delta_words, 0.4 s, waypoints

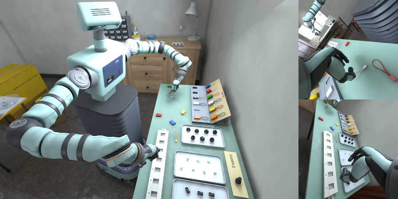R -33 526 300, 1 100 0, 82 -1 57, 15, tips 14 20 91, 14 59 91, 5 36 62. L 143 624 873, -4 100 -5, 52 7 85, 8, tips 14 -24 90, 15 -54 92, 5 -37 62. Base. Camera 688, -4 62 79, 100 6 0

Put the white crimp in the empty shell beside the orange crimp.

R right 1 open 1t500499500m500500500 L left 18 down 63 away 5 tipnear 1 cw 4 close 1t500500500i500500500m500500500 B500500500
